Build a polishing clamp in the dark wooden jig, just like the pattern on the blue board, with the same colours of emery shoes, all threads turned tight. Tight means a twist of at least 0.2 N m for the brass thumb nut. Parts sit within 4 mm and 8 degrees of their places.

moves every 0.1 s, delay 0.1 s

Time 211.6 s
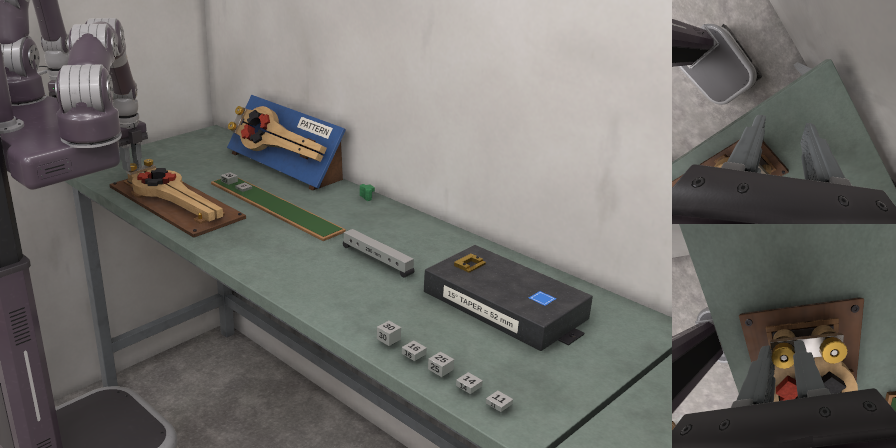C526 R353723804499600500578500563025e359615755 L307692818500600500504500600044e306570792

hold
hold
R500499498500500500500
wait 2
R500499498500487500511
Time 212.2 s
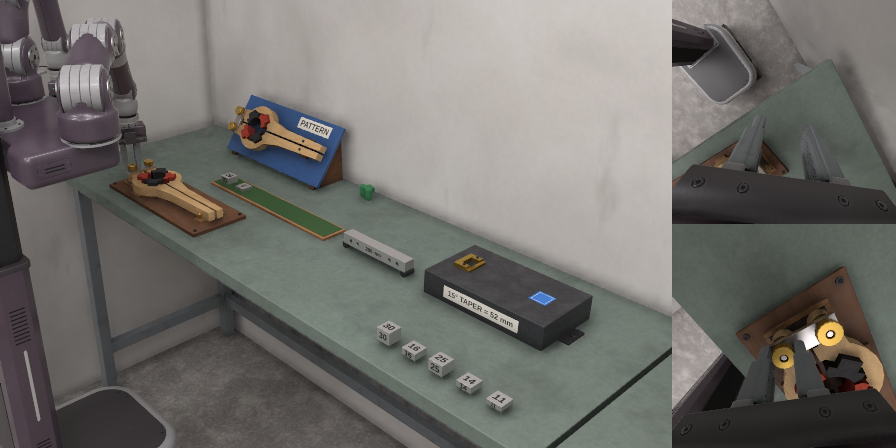C526 R353723804499600501593500536025e359615755 L307692818500600500504500600044e306570792

R500499498500473500500
R500499499500459500500
R500498499500449500500
R500499499500444501500
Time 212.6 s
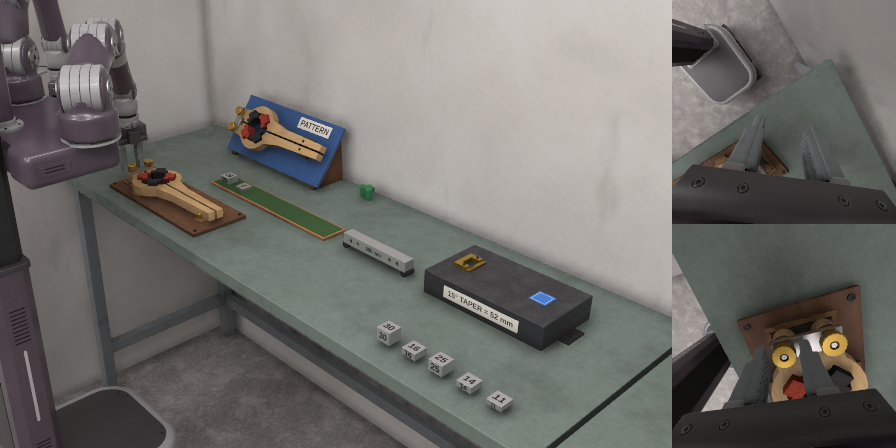C526 R353723804500600500575500567036e359615755 L307692818500600500504500600044e306570792

R500499499500442501500
R500499499500442500500
R500499498500443500500
R500499498500443500500
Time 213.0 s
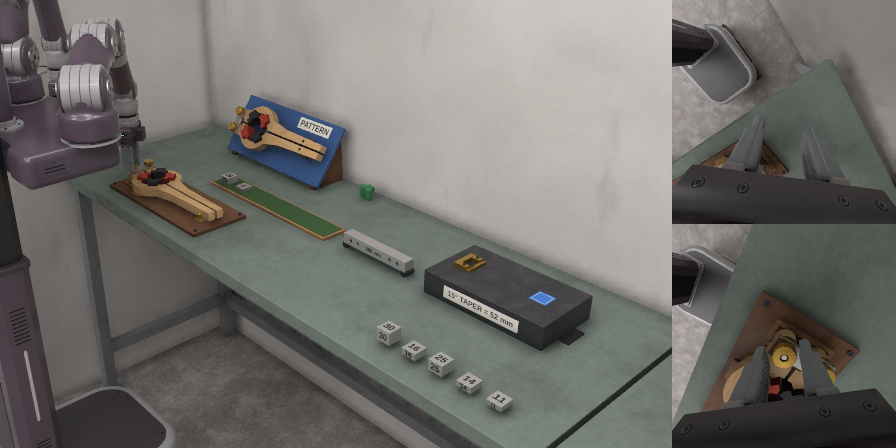C526 R353723804499600500500500600036e359615755 L307692818500600500504500600044e306570792

R500499499500443501500
R500499499499443501500
R500499499500442500500
R500499499500442500500
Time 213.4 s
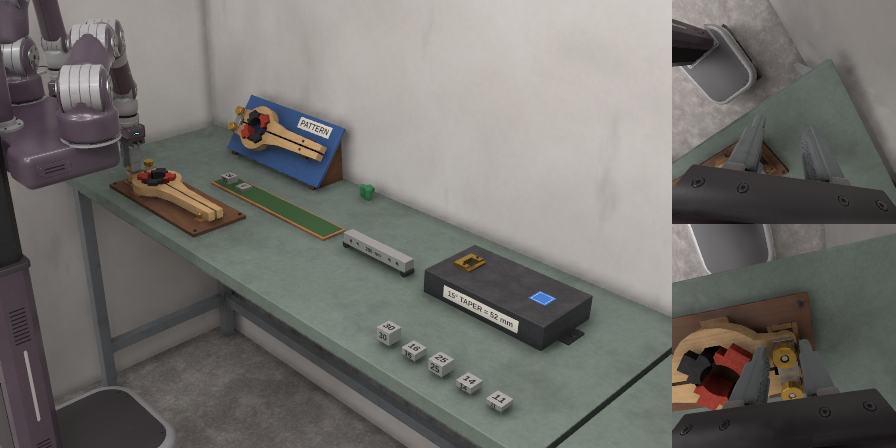C526 R353723804499600499426500567036e359616755 L307692818500600500504500600044e306570792

R500499498500443500500
R500499498500443500500
R500499498500443500500
R500499499500443500500
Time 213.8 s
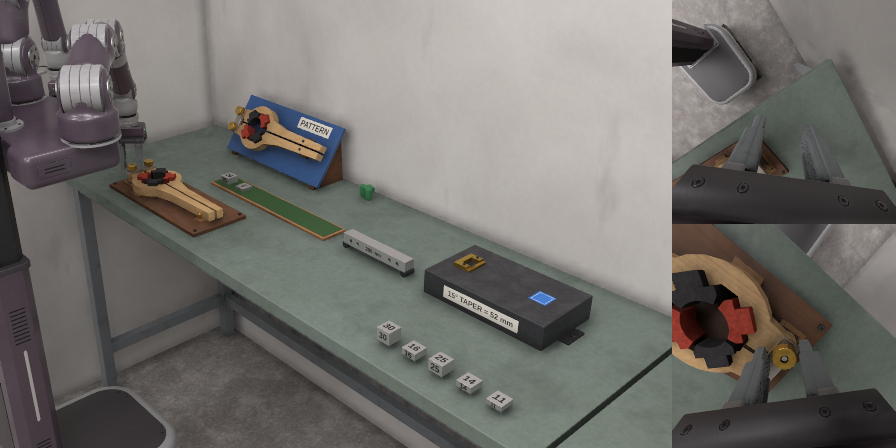C526 R353723804500600499403500478036e359616755 L307692818500600500504500600044e306570792

R500499499500443500500
R500499499499443500500
R500499499499443500500
R500499499500442501500
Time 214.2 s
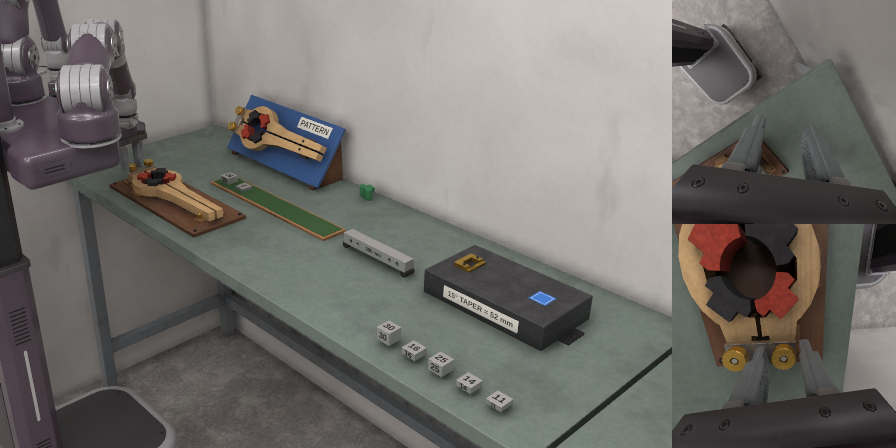C526 R353723804501600499443500418036e358616755 L307692818500600500504500600044e306570792

R500499498500443501500
R500499498500443500500
R500499499500442500500
R500499499500442501500
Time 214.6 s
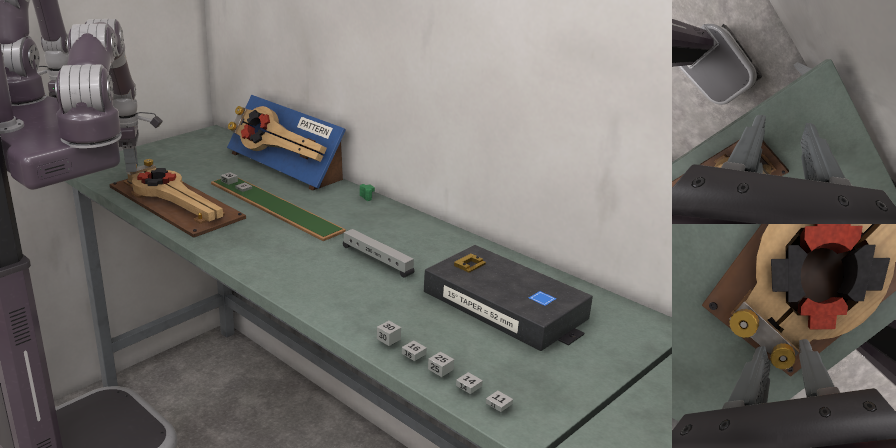C526 R353723804501600500523500403036e358616755 L307692818500600500504500600044e306570792

R500498499500447501500
R500498499500467500500
R500499499501487500500
Re500498503 Le500500500
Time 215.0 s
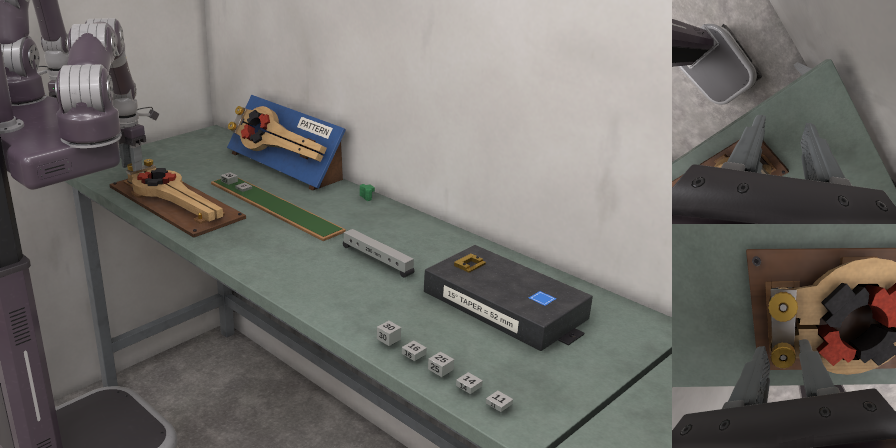C526 R353722804500600500581500441036e359615755 L307692818500600500504500600044e306570792

hold
hold
hold
R500499499500513500463
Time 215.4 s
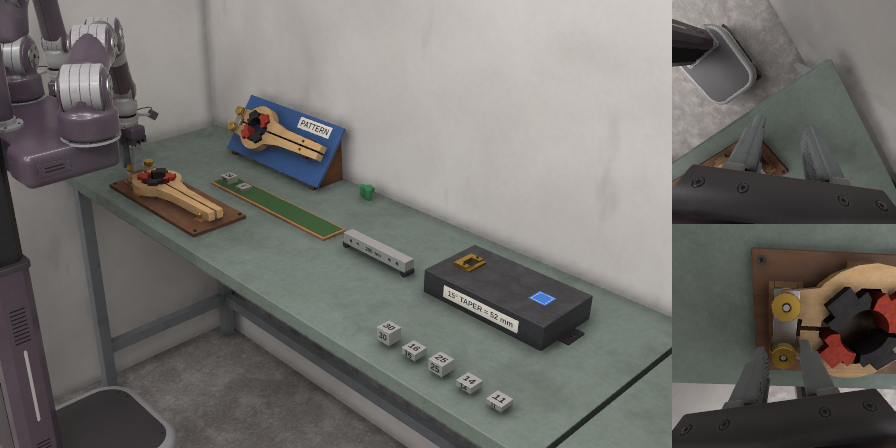C526 R353723804500600501582500443036e359615755 L307692818500600500504500600044e306570792

R500499499500528500500
R500499498500542500500
R500499498500553499500
R500499498500558499500
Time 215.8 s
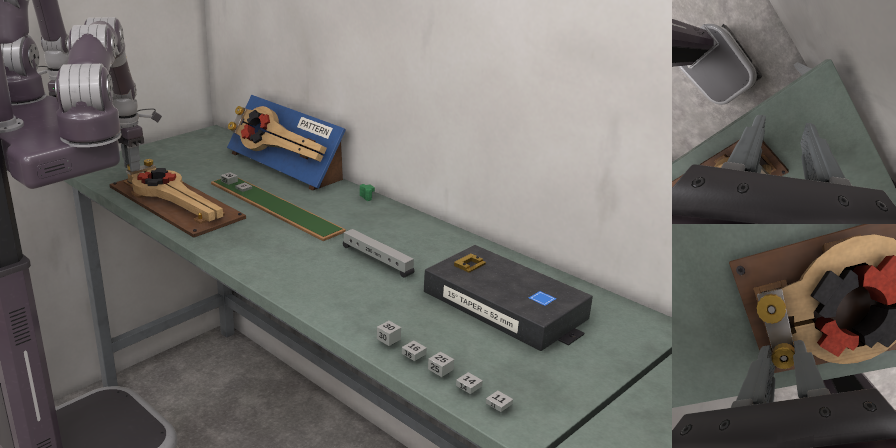C526 R353723804500600501556500417026e359615755 L307692818500600500504500600044e306570792

R500499498500559499500
R500499498500559500500
R500499498500560500500
R500499498500560500500
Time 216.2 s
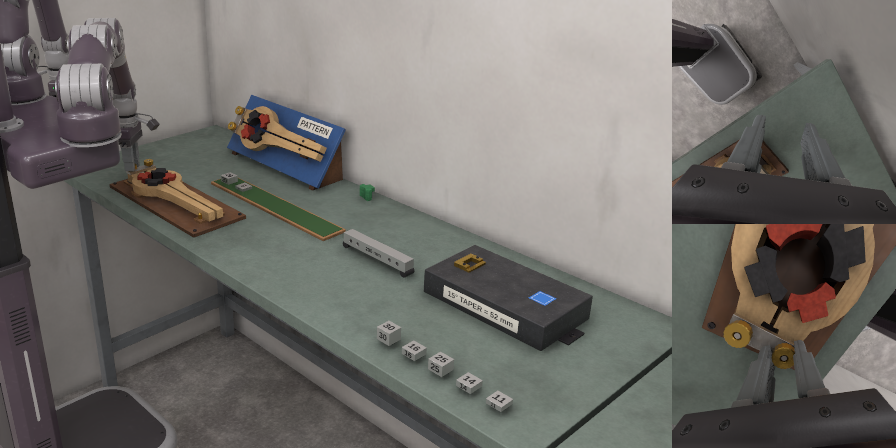C526 R353723804501600500474500403026e358615755 L307692818500600500504500600044e306570792

R500499498500560499500
R500499498500559499500
R500499498501559499500
R500499498501559499500
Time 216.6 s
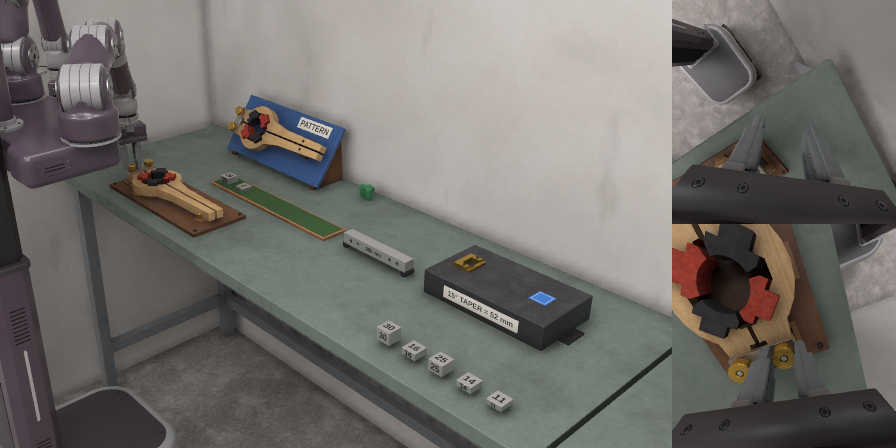C526 R353723804500600499409500458026e359616755 L307692818500600500504500600044e306570792

R500499498500559499500
R500499498500560500500
R500499498500560499500
R500499498500560499500
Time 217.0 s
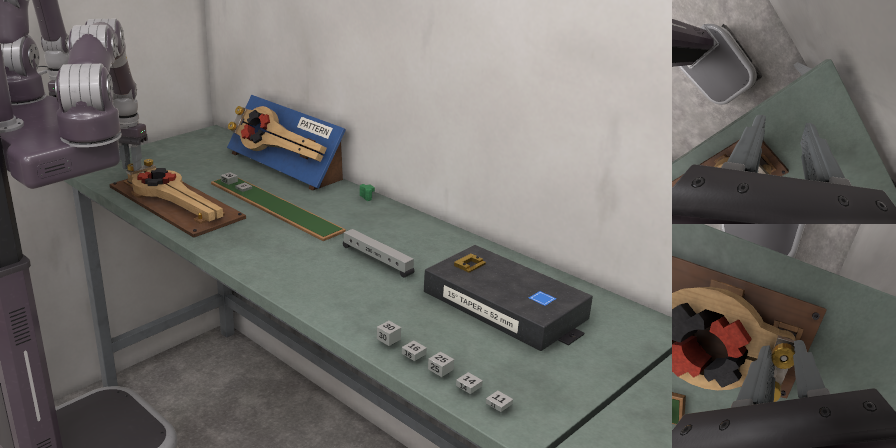C526 R353723804499600499410500543026e359616755 L307692818500600500504500600044e306570792

R501499499501556500500
R501499498500535500500
R501499498500514500500
hold
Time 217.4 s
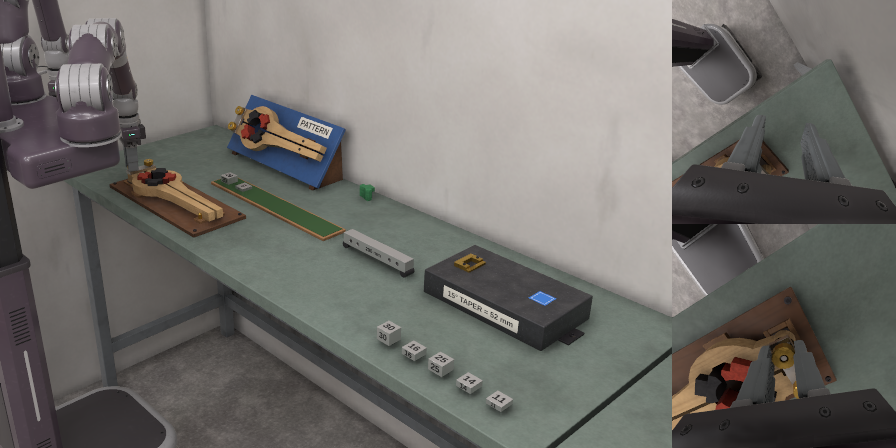C526 R353723804499600500461500592026e359615755 L307692818500600500504500600044e306570792

hold
R500499498500500499514
hold
R500498499500500500500
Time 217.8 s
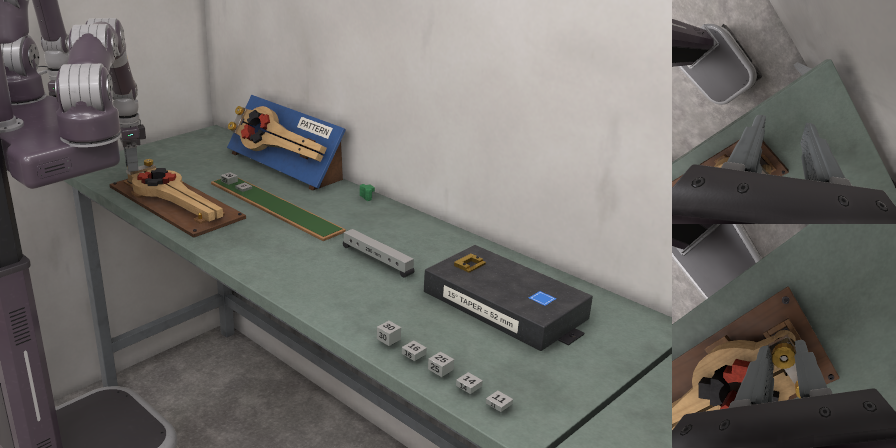C526 R353723804499600500463500593039e359615755 L307692818500600500504500600044e306570792

hold
R500498499500499500500
R500494499500493500500
R501489499500486500500
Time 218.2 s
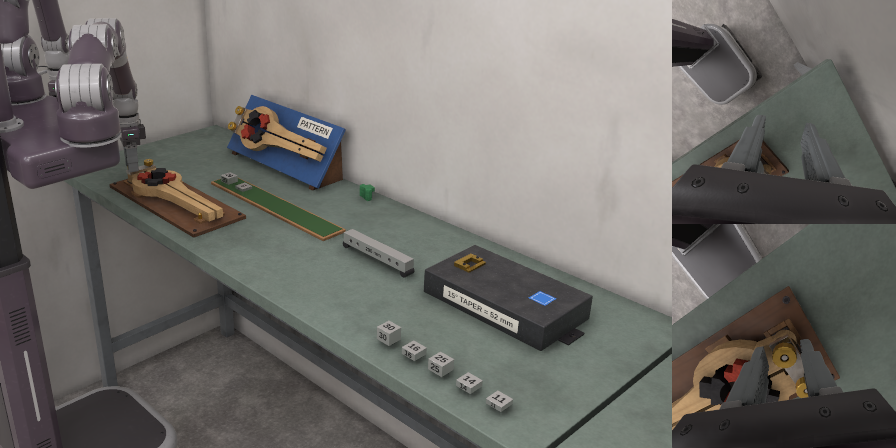C526 R353723804499600499463500593040e359615755 L307692818500600500504500600044e306570792

R504488502500482500500
R508490506500481500500
R516494513500483500500
R522498518501487500500
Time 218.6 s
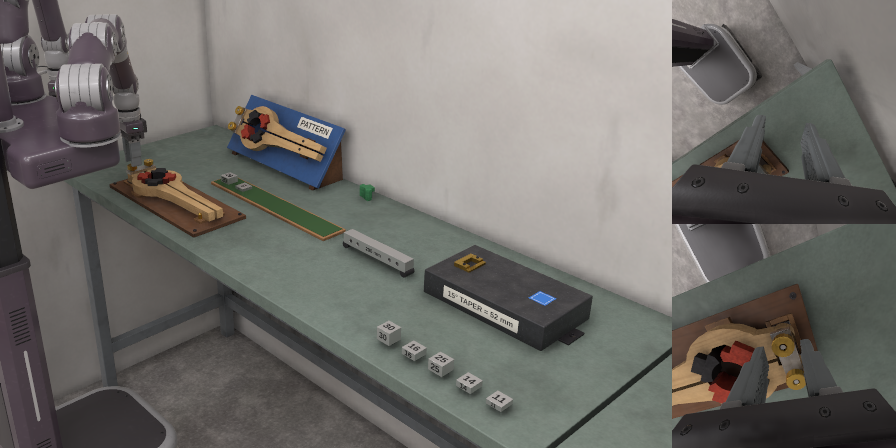C526 R355718805499600499442500582040e360613755 L307692818500600500504500600044e306570792

R519503517501493500500
R514508511
R507511505
R502510501
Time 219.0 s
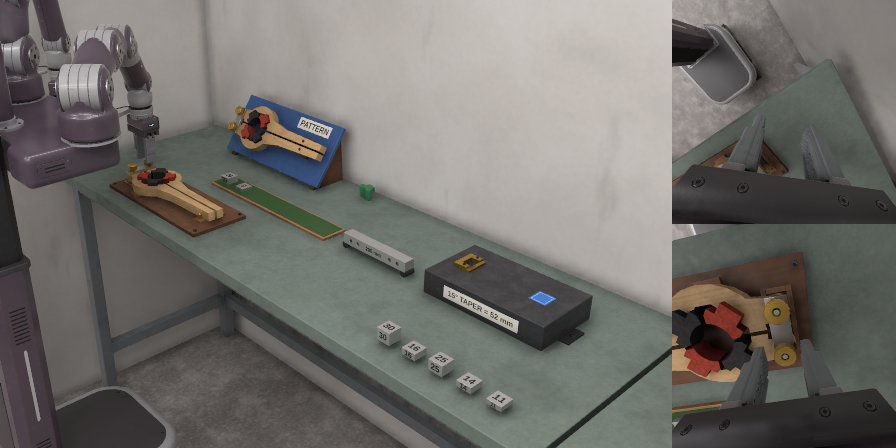C526 R363720812499600499432500574040e365620757 L307692818500600500504500600044e306570792

hold
hold
R500499498
hold
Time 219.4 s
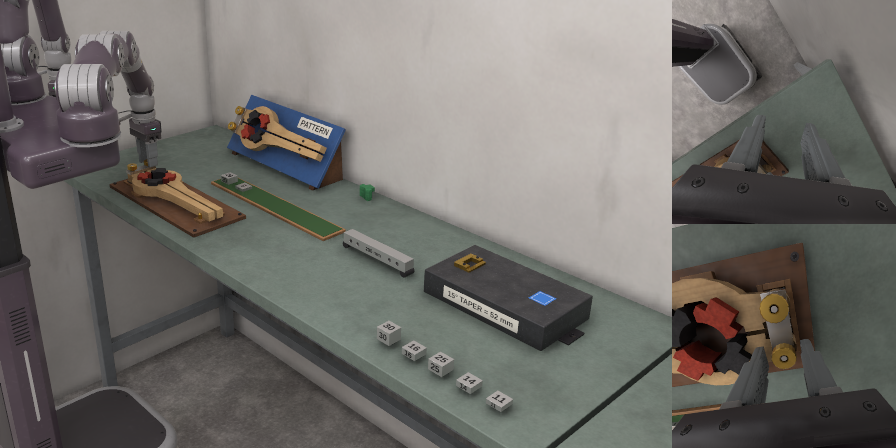C526 R363723813500600500433500574040e365623757 L307692818500600500504500600044e306570792

R500499499500502500460
R500499499500512499500
R500499499500526499500
R500499499501542500500
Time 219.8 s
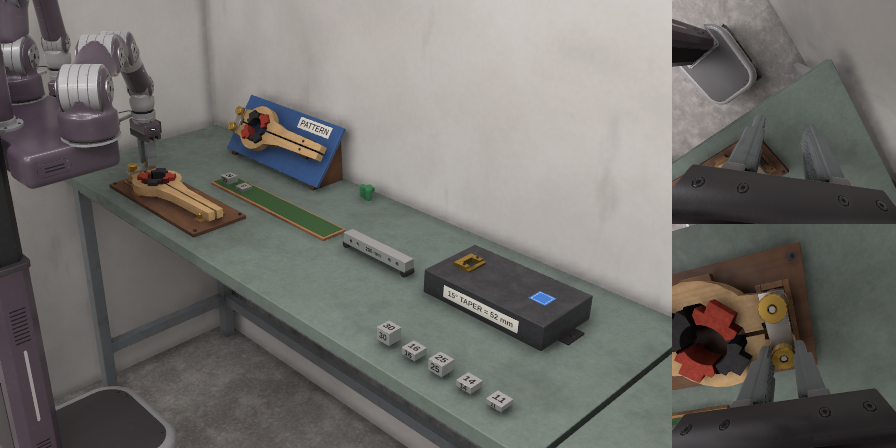C526 R363723813500600500442500581026e365624757 L307692818500600500504500600044e306570792

R500499499501554500500
R500499499500560500500
R500499499500558499500
R500499499500537499500
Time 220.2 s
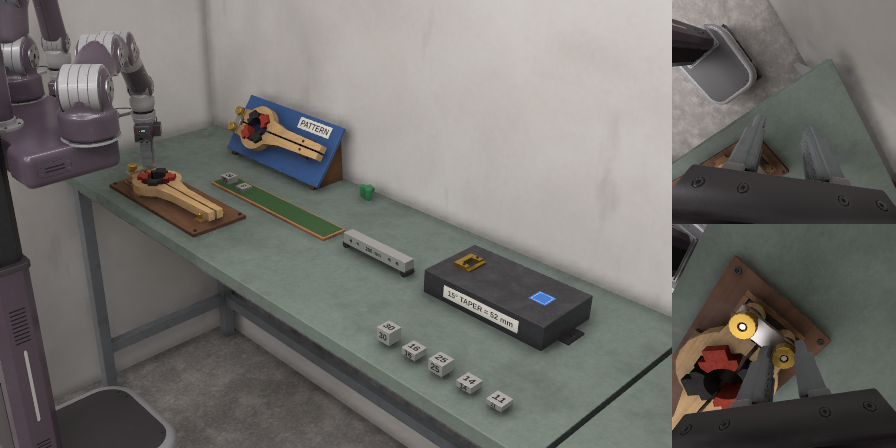C526 R363723813500600500505500600026e365624757 L307692818500600500504500600044e306570792

hold
hold
hold
R500499498501500500518
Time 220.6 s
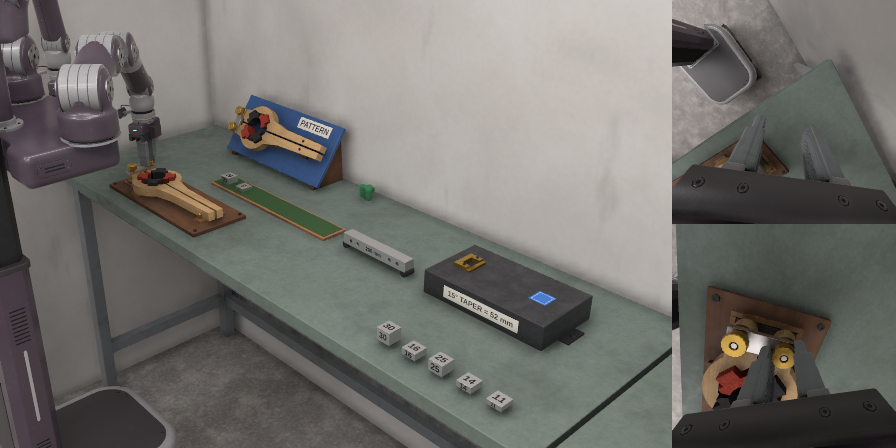C526 R363723813500600500536500593025e365624757 L307692818500600500504500600044e306570792

hold
hold
hold
R500493499
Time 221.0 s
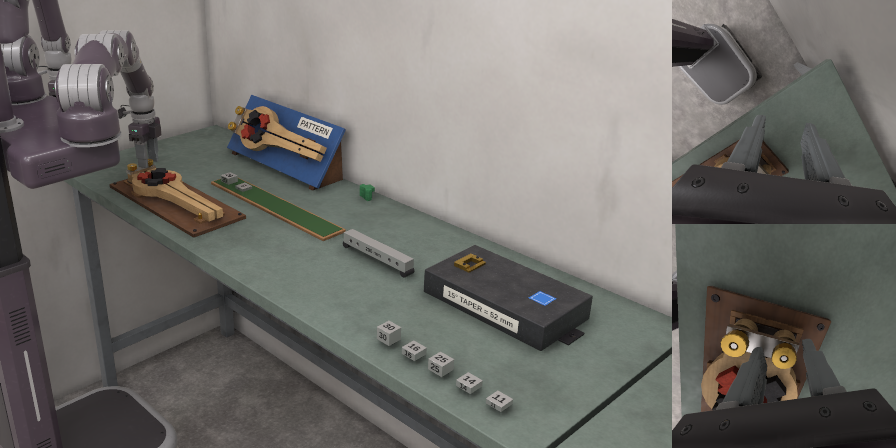C526 R363723813500600500536500593043e365623757 L307692818500600500504500600044e306570792

R500483499
R500472497
R500464494
R500459488
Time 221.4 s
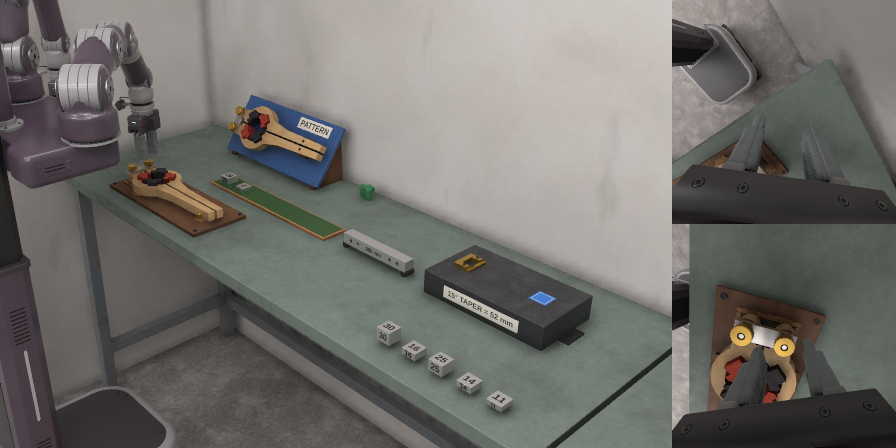C526 R363715813500600501536499593043e365617756 L307692818500600500504500600044e306570792

R501458480
R501461473
R501464467
R501470468
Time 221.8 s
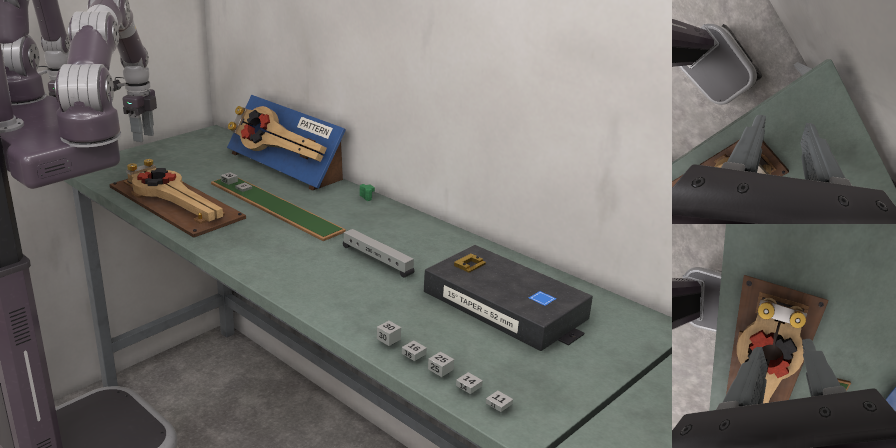C526 R363698804500600501536499593043e365598751 L307692818500600500504500600044e306570792

R501478475
R500487484
R500494492
hold
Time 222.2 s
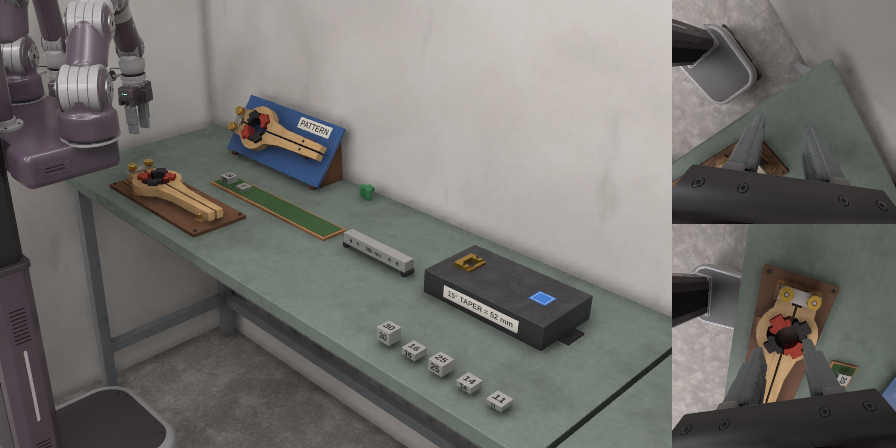C526 R364690795500600501536499593043e365586744 L307692818500600500504500600044e306570792

hold
hold
hold
hold
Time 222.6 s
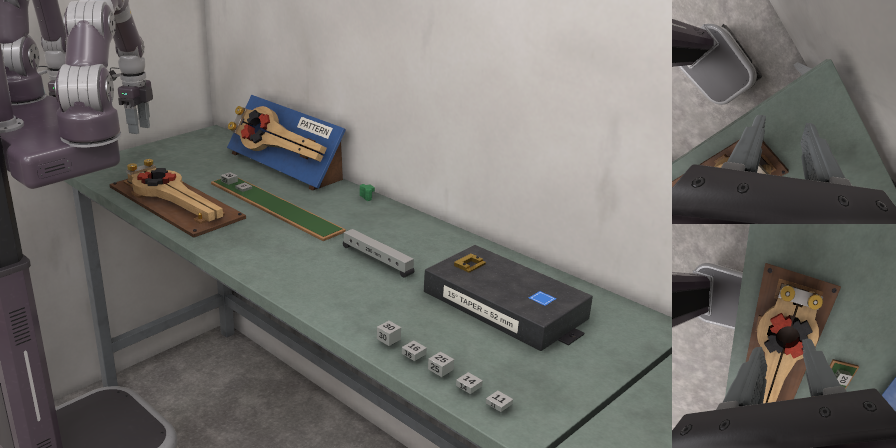C526 R364690795500600500536500593043e365585744 L307692818500600500504500600044e306570792

hold
hold
hold
hold
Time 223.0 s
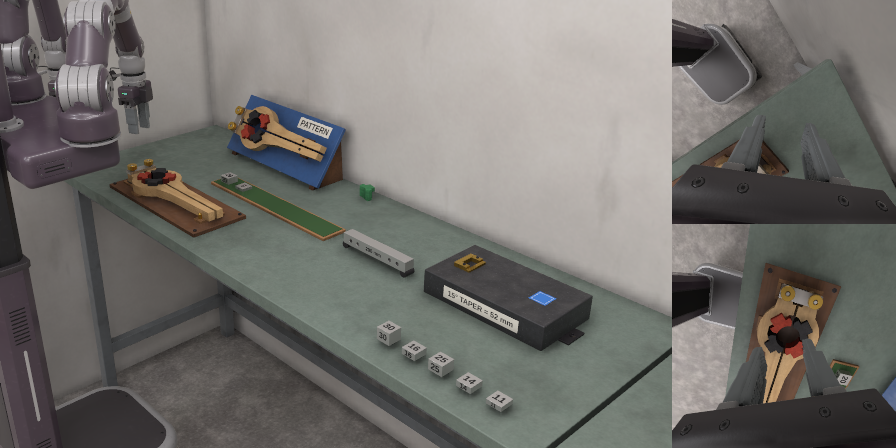C526 R364690795500600500536500593043e365585744 L307692818500600500504500600044e306570792

hold
hold
hold
hold
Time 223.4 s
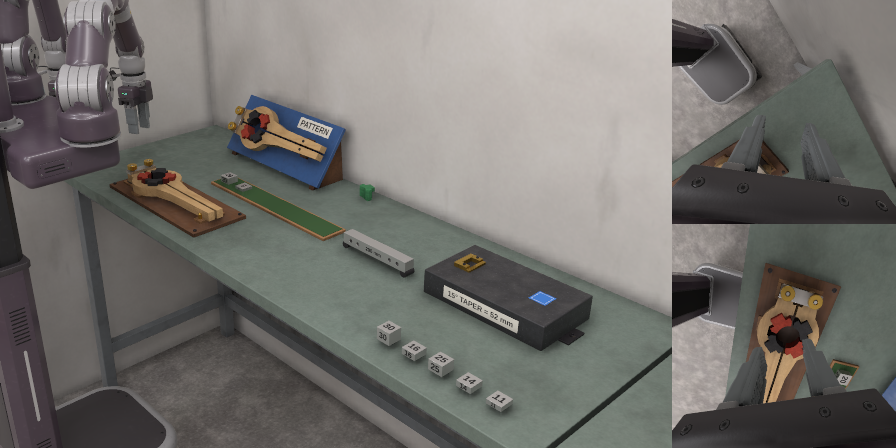C526 R364690795500600500536500593043e365585744 L307692818500600500504500600044e306570792

done
